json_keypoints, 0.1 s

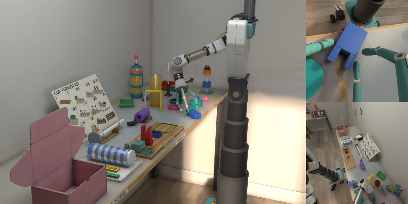R 327 -311 32, -40 41 -82, 72 70 0, 51, tips 0 -60 199, 16 9 200, -16 9 200. Base. Camera -274 2149 869, 30 -91 -30, -95 -32 0
{"arm": {"points": [374.8, -360.8, 129.8, 301.0, -336.2, 31.8, 352.4, -286.5, 31.6], "thumb": [0.0, -60.1, 199.3], "index": [15.8, 9.3, 199.6], "middle": [-15.7, 8.8, 199.6]}, "base": [0.0, 0.0, 0.000]}

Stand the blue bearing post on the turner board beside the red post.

{"arm": {"points": [372.4, -358.5, 119.7, 298.9, -334.0, 21.4, 350.1, -284.5, 21.3], "thumb": [0.0, -60.3, 199.3], "index": [15.5, 9.2, 199.5], "middle": [-15.5, 8.6, 199.5]}, "base": [0.1, -0.1, 0.000]}
